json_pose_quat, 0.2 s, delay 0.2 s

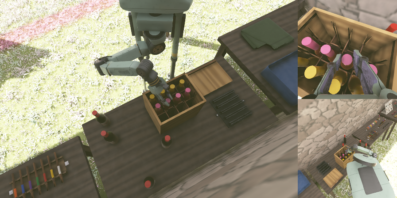R 597 109 988, 31 51 -80, 85 -52 0, 34. Base. Camera 960 98 1860, -38 -10 -92, -12 99 -6
{"arm": {"position": [0.597, 0.109, 0.988], "rotation": [0.155, -0.829, -0.463, -0.274], "gripper": 0.034}, "base": [0.000, 0.000, 0.000]}

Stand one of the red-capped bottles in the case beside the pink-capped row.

{"arm": {"position": [0.605, 0.109, 1.037], "rotation": [0.154, -0.830, -0.461, -0.274]}}
